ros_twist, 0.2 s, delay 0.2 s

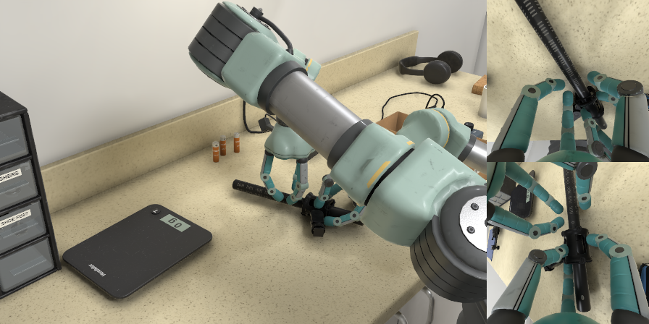R 469 303 944, -5 77 -63, 18 -62 -77, 35, tips 0 -4 146, 34 22 150, -28 17 149. L 498 369 947, -8 3 -100, 88 -48 -9, 31, tips 0 43 146, 12 -7 147, -11 -7 146. Camera -389 438 1514, 87 1 -49, 2 -100 0

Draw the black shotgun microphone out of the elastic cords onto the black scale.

right_twist: {linear: {x: 0.000, y: 0.000, z: 0.000}, angular: {x: 0.00, y: 0.00, z: 0.00}}
right_gripper: {position: 0.020}
right_thumb: {thumb_x: 0.000, thumb_y: 0.000, thumb_z: 0.000}
right_index: {index_x: 0.000, index_y: 0.000, index_z: 0.000}
right_middle: {middle_x: 0.000, middle_y: 0.000, middle_z: 0.000}
left_twist: {linear: {x: 0.000, y: 0.000, z: 0.000}, angular: {x: 0.00, y: 0.00, z: 0.00}}
left_gripper: {position: 0.031}
left_thumb: {thumb_x: 0.000, thumb_y: 0.000, thumb_z: 0.000}
left_index: {index_x: 0.000, index_y: 0.000, index_z: 0.000}
left_middle: {middle_x: 0.000, middle_y: 0.000, middle_z: 0.000}
